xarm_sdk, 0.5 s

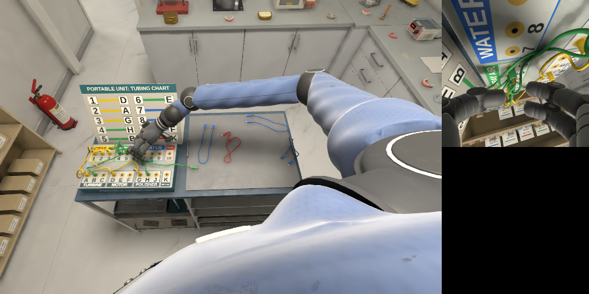R 719 108 111, 12 80 -59, -89 35 29, 25, tips 0 -24 159, 15 23 160, -15 23 160. Base. Head -25 58. Camera 120 -35 899, 47 -22 -85, -43 -90 0
arm.set_servo_cartesian([719.3, 107.9, 111.3, 153.9, 48.8, -131.8])
arm.set_gripper_position(137)
arm.move_thumb(0.0, -24.3, 159.0)
arm.move_index(15.2, 23.0, 160.3)
arm.move_middle(-15.2, 22.8, 160.2)
base.move(0.0, 0.0, 0.0)
head.move(-25.3, 58.3)

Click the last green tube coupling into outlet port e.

arm.set_servo_cartesian([717.9, 98.1, 126.3, 153.8, 48.9, -131.8])
arm.set_gripper_position(136)
arm.move_thumb(0.0, -23.9, 159.1)
arm.move_index(15.2, 23.3, 160.4)
arm.move_middle(-15.2, 23.3, 160.4)
base.move(0.1, 0.0, 0.0)
head.move(-25.2, 58.2)
